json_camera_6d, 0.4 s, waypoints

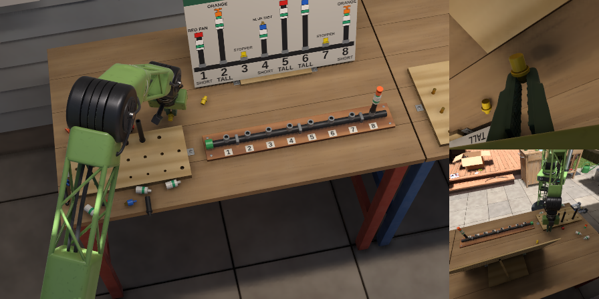R -164 -114 2034, 4 34 94, -99 -9 7, 9. Base. Camera 1736, -1 -50 -87
{"arm": {"position": [-0.164, -0.114, 2.034], "rotation": [-0.109, 0.937, -0.332, -0.993, -0.090, 0.071], "gripper": 0.009}, "base": [0.000, 0.000, 0.000]}

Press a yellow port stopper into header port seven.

{"arm": {"position": [-0.081, -0.156, 2.051], "rotation": [0.367, 0.874, -0.318, -0.929, 0.330, -0.167], "gripper": 0.000}, "base": [0.000, 0.000, 0.000]}
